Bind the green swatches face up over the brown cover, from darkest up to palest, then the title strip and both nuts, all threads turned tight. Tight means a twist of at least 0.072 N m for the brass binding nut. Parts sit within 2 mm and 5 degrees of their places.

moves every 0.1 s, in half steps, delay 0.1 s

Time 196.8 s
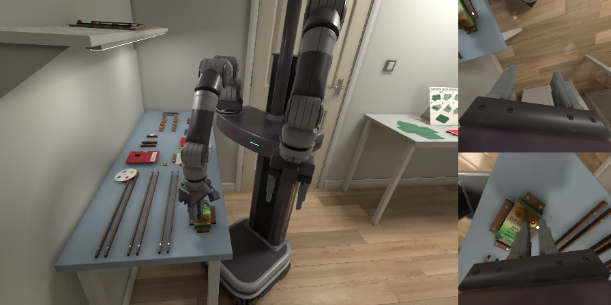C529 R478636386500600500452500412018e487532436 L537594359500600500595500468063e554490409

R498498492498378499500
R501498491499378497500
R504498493500378500500
R506498494500378500500
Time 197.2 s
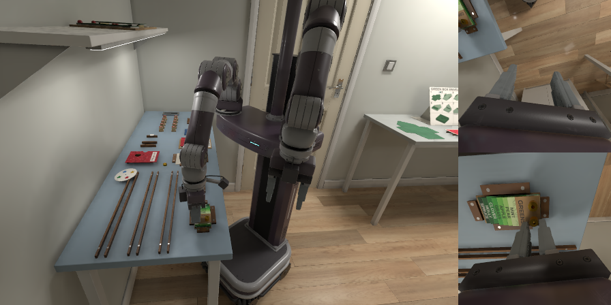C529 R478636384500600500537500407018e487533436 L537594359500600500595500468063e554490409

R508498495498378499500
R507498497499378497500
R508498498500376500500
R509498501500386500491
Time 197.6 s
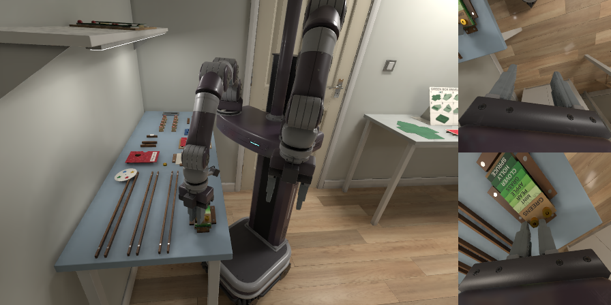C529 R480636382500600500595500470018e488534435 L537594359500600500595500468063e554490409

R506498502500430500500
R501498503500486500500
R496498502500548500500
R492498505500596500500
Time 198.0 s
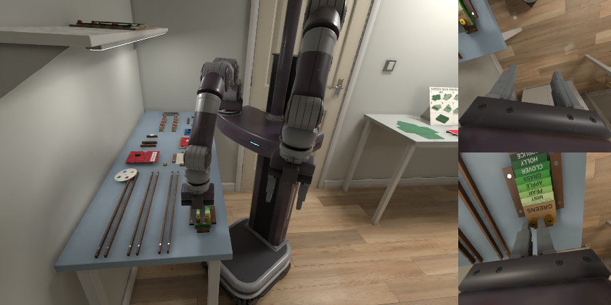C529 R481636382500600500600500505014e489534435 L537594359500600500595500468063e554490409

R490498505500620500500
R490498508499622502500
R492498509499622502500
R495498511501622503500
